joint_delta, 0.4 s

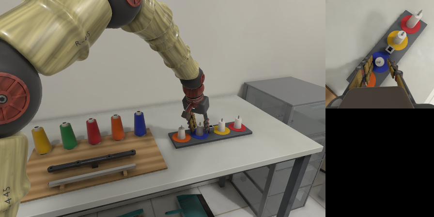R joints 49 21 32 77 0 28 0, 520 -555 52, 25 -29 -92, -76 -65 -1, 47. Torso joints 102. Camera -155 -194 506, 87 -25 -43, -29 -96 -2

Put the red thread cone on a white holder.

R497475493512498520505525
